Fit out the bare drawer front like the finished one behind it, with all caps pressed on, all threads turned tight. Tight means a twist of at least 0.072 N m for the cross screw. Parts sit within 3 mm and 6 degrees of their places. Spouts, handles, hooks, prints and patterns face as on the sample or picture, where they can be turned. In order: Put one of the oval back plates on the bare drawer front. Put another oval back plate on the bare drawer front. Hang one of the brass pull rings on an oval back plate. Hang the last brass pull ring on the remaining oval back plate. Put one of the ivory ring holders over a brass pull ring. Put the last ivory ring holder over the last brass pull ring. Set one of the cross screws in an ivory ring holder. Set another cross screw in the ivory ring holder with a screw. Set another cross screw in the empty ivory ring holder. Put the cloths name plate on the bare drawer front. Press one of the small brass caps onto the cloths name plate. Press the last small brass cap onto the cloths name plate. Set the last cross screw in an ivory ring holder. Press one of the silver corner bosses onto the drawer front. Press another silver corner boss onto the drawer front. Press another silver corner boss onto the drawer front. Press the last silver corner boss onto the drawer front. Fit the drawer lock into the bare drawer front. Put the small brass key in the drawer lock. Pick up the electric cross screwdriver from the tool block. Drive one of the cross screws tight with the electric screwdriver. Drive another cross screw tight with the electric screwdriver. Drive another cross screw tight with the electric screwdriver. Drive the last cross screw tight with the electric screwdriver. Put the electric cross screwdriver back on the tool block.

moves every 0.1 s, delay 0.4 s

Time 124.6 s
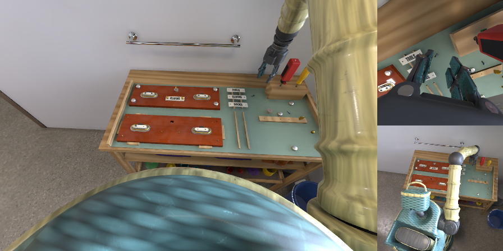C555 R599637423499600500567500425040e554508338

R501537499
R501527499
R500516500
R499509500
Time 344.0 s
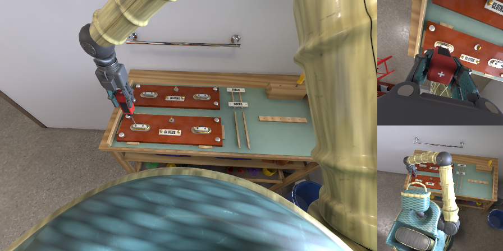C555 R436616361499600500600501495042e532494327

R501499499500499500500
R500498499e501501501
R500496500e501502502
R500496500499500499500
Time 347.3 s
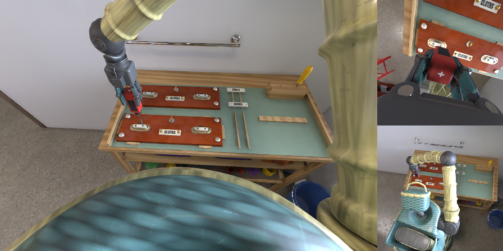C555 R445613361499600500600501493042e540490325

R500503500
R500503500
R500504500
hold
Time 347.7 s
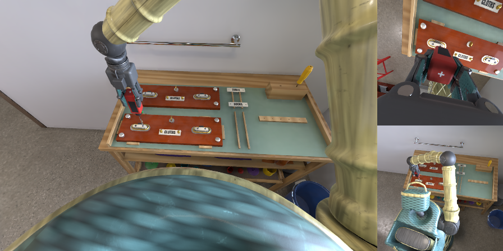C555 R445615361499600500600501493042e540491325

hold
hold
hold
hold
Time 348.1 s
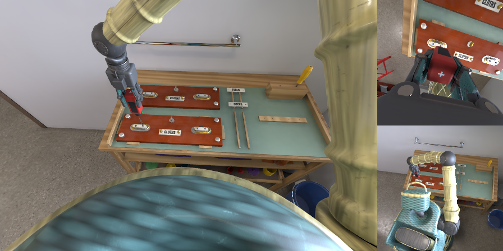C555 R445615361499600500600501493042e540491326

hold
hold
R501504500
hold
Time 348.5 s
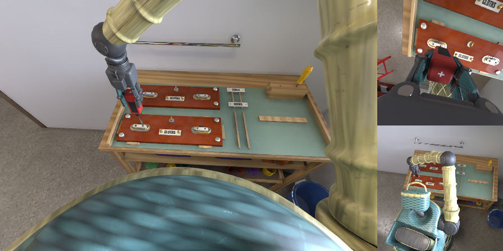C555 R445615361499600500600501493042e540491326

hold
R500505500
hold
R500506500
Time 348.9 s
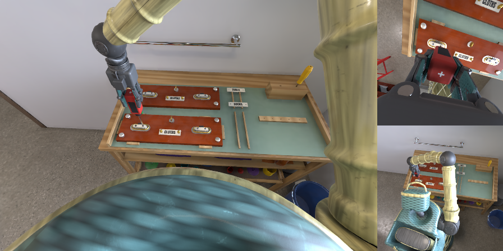C555 R445615361499600500600501493042e540491326

hold
hold
hold
hold
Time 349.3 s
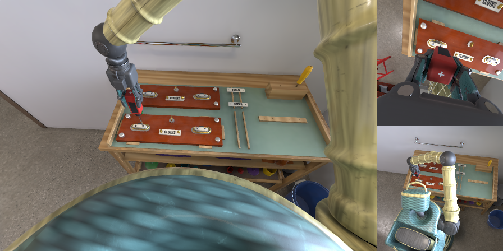C555 R445615361499600500600501493042e540491326

hold
hold
hold
hold
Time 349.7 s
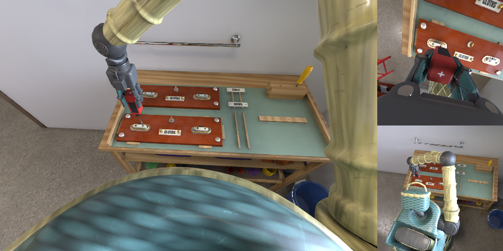C555 R445616361499600500600501493042e539491326

hold
hold
hold
hold
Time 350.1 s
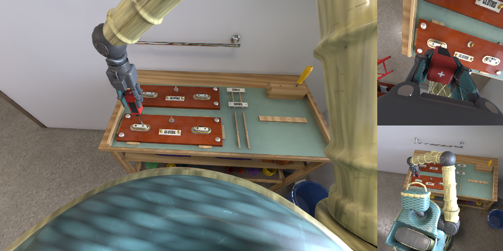C555 R445616361499600500600501493042e539491326

hold
hold
hold
hold
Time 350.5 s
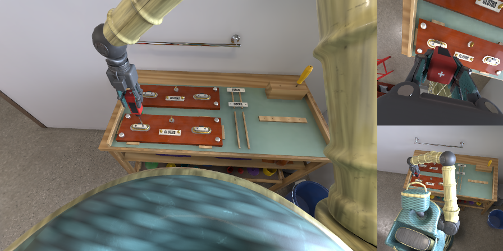C555 R445616361499600500600501493042e539491326

R500504500
hold
hold
hold
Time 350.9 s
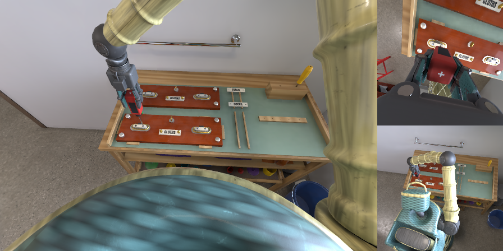C555 R445616361499600500600501493042e539491326

hold
hold
R501505500
R501506501
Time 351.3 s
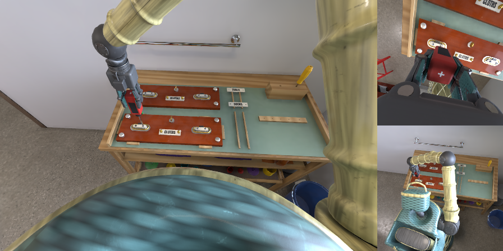C555 R445616361499600500600501493042e539491326

hold
hold
hold
hold
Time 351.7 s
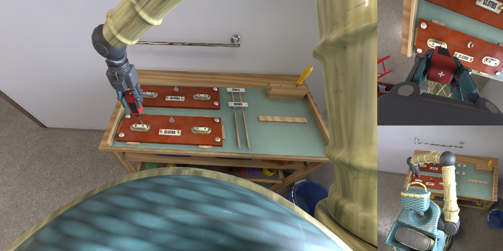C555 R445616361499600500600501495042e539491326

R500507500
hold
hold
R501503500500499500500
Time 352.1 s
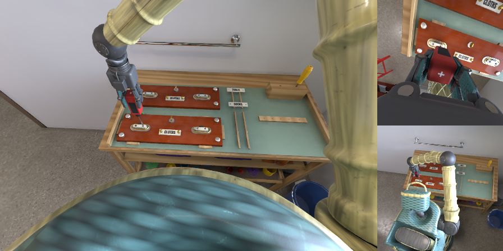C555 R445616361499600500600501494042e539492326

R501500500500497500500e504503503
R500499500500497500500
hold
R500497500
R500495500
hold
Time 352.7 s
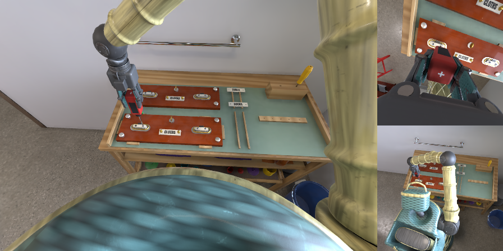C555 R445616361499600500600501496042e540492326

hold
hold
R500492499
R500484499
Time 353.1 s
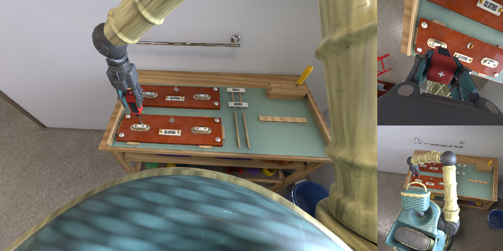C555 R446615361499600500600501498042e541492326

R504476499
R510473499e516489492
R523480499e525490493
R537491498500501500500e532491493
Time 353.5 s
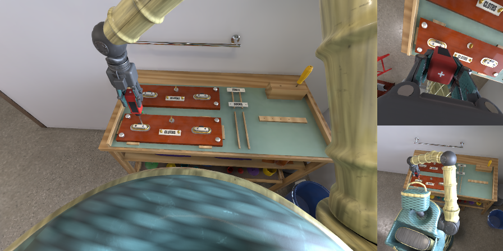C555 R446614361499600500600501497042e541491326

R549497497e540490492
R556498497500501500500e545490490
R559499496500501499500e547491488
R560500496499502499500e548493486
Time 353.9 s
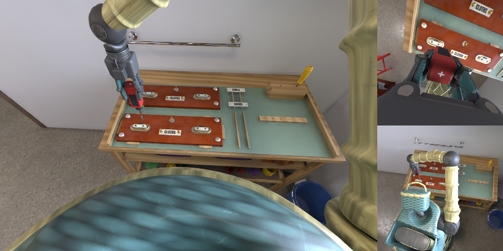C555 R453604360499600500600501497042e552485322

R560499496e549494484
R559499497e548495483
R556499497500501499500e545497482
R550500497e540499483
